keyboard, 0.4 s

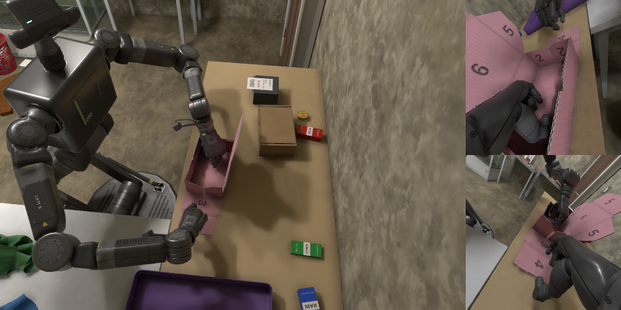R -125 1020 443, 4 98 18, 18 -19 96, 33, tips 15 14 109, 15 80 110, 6 43 74, -10 40 67, -21 39 60. L -74 1041 723, -1 100 1, -49 -2 87, 15, tips 17 -26 107, 17 -68 108, 6 -44 74, -10 -40 66, -21 -39 60. Base. Camera 1053, 1 81 59, 100 -1 0

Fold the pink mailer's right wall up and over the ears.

R> f24 w2 L> f18 w1
